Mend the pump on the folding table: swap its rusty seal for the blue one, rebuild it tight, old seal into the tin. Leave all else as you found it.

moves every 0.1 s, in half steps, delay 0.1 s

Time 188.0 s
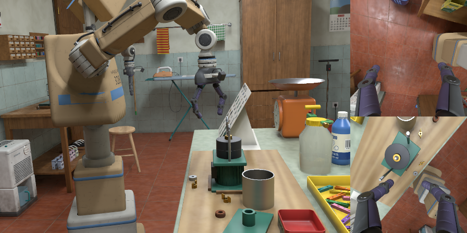C511 R522556538501600499409500458058t500459646i500534647e496471493 L431559767500600500516500401126t500575646i500426647e437467712

R447588522502522500500t500512500i500494500
R448590520502520500500t500502499i500494499
R455590516502516500500t500505498i500487497
R473592508502510500500t500504499i500496499
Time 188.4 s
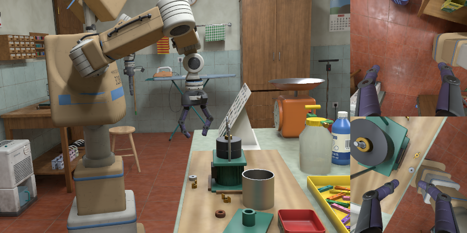C511 R512575542500600500404500472040t500469646i500526646e502482496 L432559766500600500516500401126t500575646i500426647e437467712

R487596501t500508499i500494498
R496592499t500500501i500506501
R499584498
R499564498
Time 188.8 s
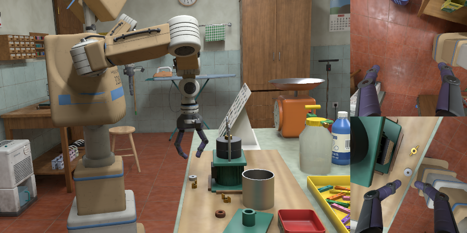C511 R509595543499600500403499475032t500474645i500523645e506496499 L432559766500600500516500401126t500575646i500426647e437467712

R497542497t500499500
R499518498500500498500
R499506498
hold
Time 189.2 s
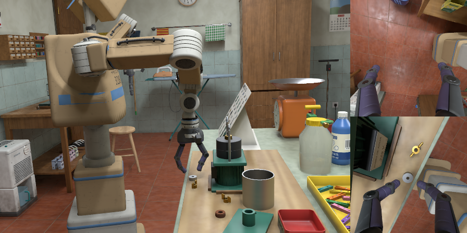C511 R509603543500600500403500475037t500473646i500526646e506501500 L432559766500600500516500401126t500575646i500426647e437467712

R499498498
R499500498
R501510496
R501522496
R499528496
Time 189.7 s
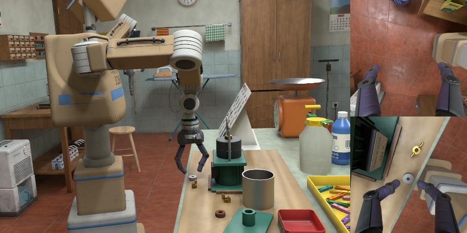C511 R510604543500600500403500476037t500473646i500526646e506503500 L432559766500600500516500401126t500575646i500426647e437467712

R499526498t500504500i500496500
R499516498
R498506500t500504500
Rt500504500i500496500
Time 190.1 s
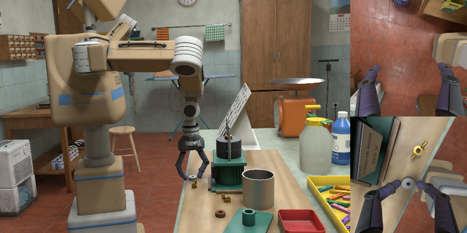C511 R510609543500600500403500475031t500476646i500523646e506505501 L432559766500600500516500401126t500575646i500426647e437467712

Rt500504500
Rt500504500i500496500
Rt500502500i500496500
Ri500499500
R499496498t500505498i500494498
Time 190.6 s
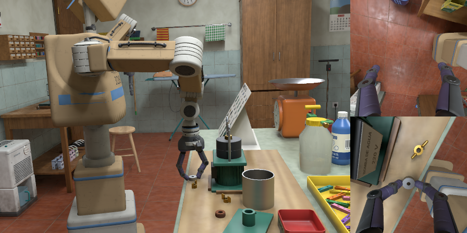C511 R510609543500600500403500475025t500479646i500520646e506505501 L432559766500600500516500401126t500575646i500426647e437467712

R499492498t500508497i500489496
R499480498t500509497i500488496
R500464498500498500500i500488496
R505440495500494500500e498452493
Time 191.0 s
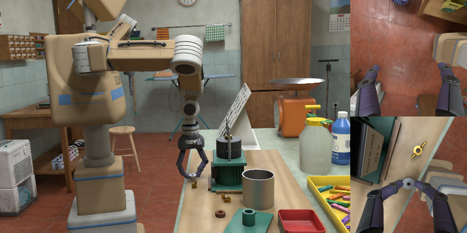C511 R510606543500600500403500475022t500481645i500520646e506503500 L432559766500600500516500401126t500575646i500426647e437467712

R513420491500488500500
R522408485500480500500
R531408481500470502500
R540408481500466502500
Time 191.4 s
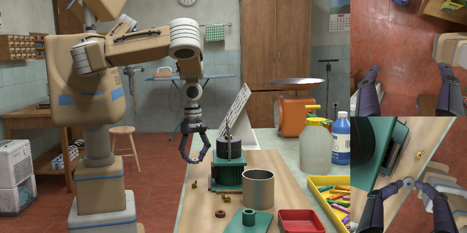C511 R514589541500600500408501462022t500481645i500520646e504490496 L432559766500600500516500401126t500575646i500426647e437467712

R542410481500464500500
R542408479500464500500
R540412479500464500500
R540422479500464500500e482450506
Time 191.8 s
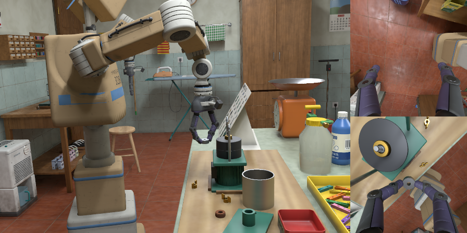C511 R523570537500600501420501440022t500481645i500520646e500479493 L432559766500600500516500401126t500575646i500426647e437467712

R540434479498464500500
R540454481498466500500
R540470481500466500500
R540486479500464500500
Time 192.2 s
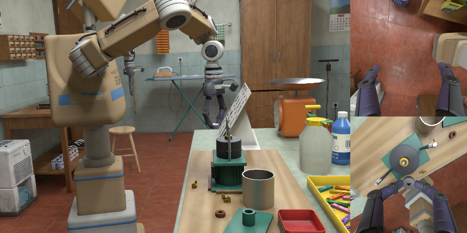C511 R532560534500600500438500422022t500481645i500520646e497472494 L432559767500600500516500401126t500575646i500426647e437467712

R538498478500464500500
R531508481500470500500
R526512486500476498500
R515508491499486498500
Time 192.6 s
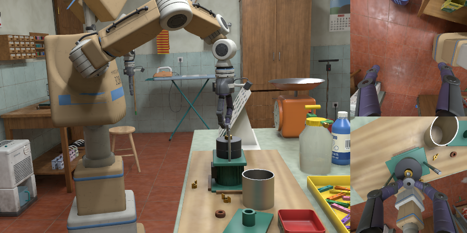C511 R539562530499600501456500410022t500481645i500520646e499473497 L432559766500600500516500401126t500575646i500426647e437467712

R503502495
hold
hold
R496506499
R496514499
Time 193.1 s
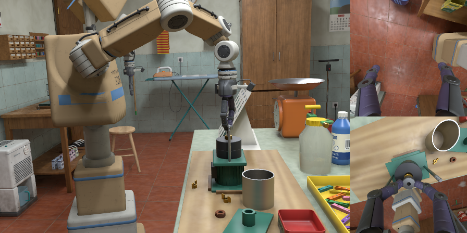C511 R540563530500600500458500409022t500481645i500520646e499473497 L432559766500600500516500401126t500575646i500426647e437467712

R496518499
R497518497
R497510497
hold
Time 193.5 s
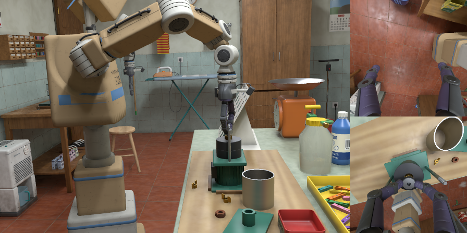C511 R540566530500600500458500409022t500481645i500519646e500475497 L432559766500600500516500401126t500575646i500426647e437467712

hold
R499500498502546500500t500512496i500482493
R499500498502592499500t500515495i500478491
R499500498500616498500t500515494i500477490
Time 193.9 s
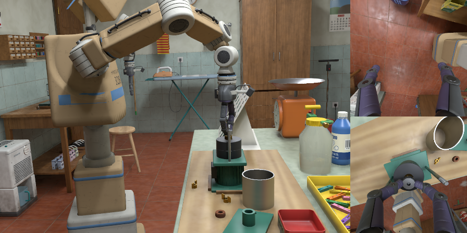C511 R540566530500600500441500420022t500481645i500519646e500477496 L432559767500600500516500401126t500575646i500426647e437467712

R497500497500616500500
R497500497500618500500i500477491e507514504
R497500497500618500500e504506507
R497500497500618500500e502500509
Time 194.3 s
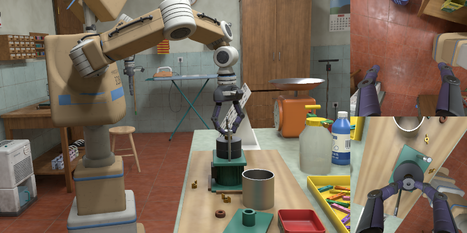C511 R540566530501600500401501488021t500481645i500519645e501480495 L432559767500600500516500401126t500575646i500426647e437467712

R497500497500618500500
R497500497500616500500e504502509
R497500497502616500500t500512496i500483494e502500507
R497500497502616500500t500504499i500494499
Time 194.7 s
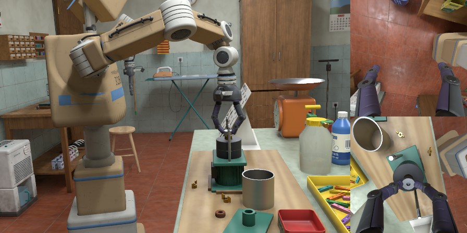C511 R540566530501600499425501566021t500481646i500518646e501480495 L432559766500600500516500401126t500575646i500426647e437467712

R497500497500600500500t500499500i500501500e502500507
R497500497500526500500t500497500i500503500
R497500497500442500500t500497500i500503500
R496498499500394500500
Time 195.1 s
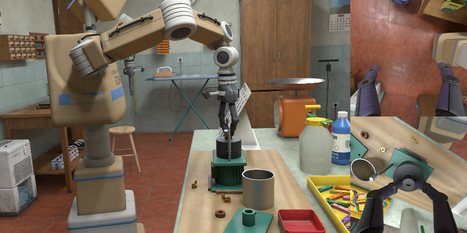C511 R540567530500600499458501591027t500478646i500521646e501479496 L432559767500600500516500401126t500575646i500426647e437467712

R499498498500382500500
R499496498500382500500t500499500i500502500
R499496498500386500500t500499500
R499498498500384500500e501500504
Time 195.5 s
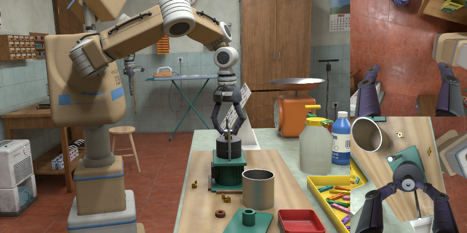C511 R539567530500600500405501530030t500476646i500523646e500476497 L432559766500600500516500401126t500575646i500426647e437467712

R497498497500384500500t500499500
R497498497500382500500e503506503
R499498498500384500500t500505500i500496500
R499500498500386500500t500505500e503504505
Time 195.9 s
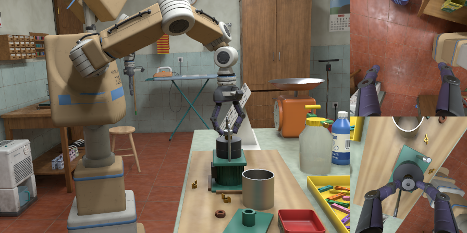C511 R539567530500600500413500450032t500475646i500524646e500476497 L432559766500600500516500401126t500575646i500426647e437467712

R499498498500400500500t500505500
R497498497500474500500t500502499i500497499
R497496497500558500500t500508497i500488496
R497498497500606500500t500514494i500480492
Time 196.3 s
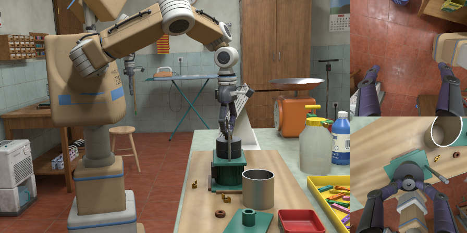C511 R540567530500600500440500420024t500479646i500521646e500477496 L432559767500600500516500401126t500575646i500426647e437467712

R499498498500618500500t500515494i500479492e506516499
R499498498500618500500t500516494i500479492
R497496497500616498500
R497496497500616498500e503508503
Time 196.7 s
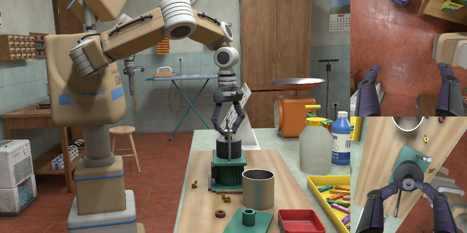C511 R540567530500600500401500490021t500481645i500519645e501480495 L432559767500600500516500401126t500575646i500426647e437467712

R497498497500616500500e500496508
R497498497500616500500
R497496497500614500500t500512496i500484494e501496506
R497498497500616500500t500504499i500495499
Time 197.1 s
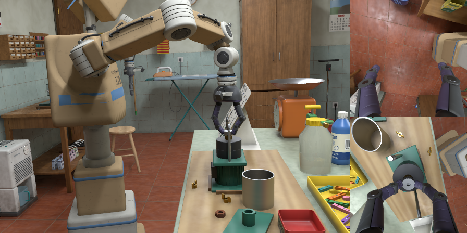C511 R540567530500600499424501566021t500480646i500518645e501480495 L432559767500600500516500401126t500575646i500426647e437467712

R497498497500604500500t500499500i500501500e502494511
R497498497500528500500t500497500i500503500
R497498497500440500500i500503500
R497498497502392500500
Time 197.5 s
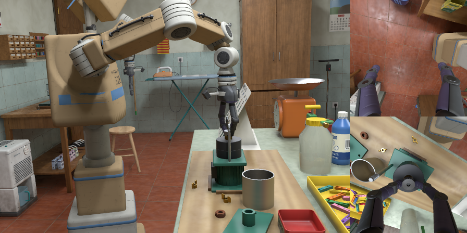C511 R540567530500600499458501591027t500478646i500521646e501478496 L432559766500600500516500401126t500575646i500426647e437467712

R499498498502384500500t500499500
R499498498500384500500t500499500i500501500
R499498498500382500500t500499500i500501500e500496508
R498496500500384500500t500499500i500502500
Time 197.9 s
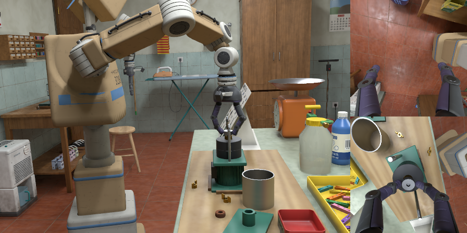C511 R540567530500600500405500530030t500476646i500523646e500476497 L432559766500600500516500401126t500575646i500426647e437467712

R497498497500386500500t500499500e501502502
R497498497500382500500
R497498497502382500500t500505500i500496500e504510499
R499496498502382500500t500505500
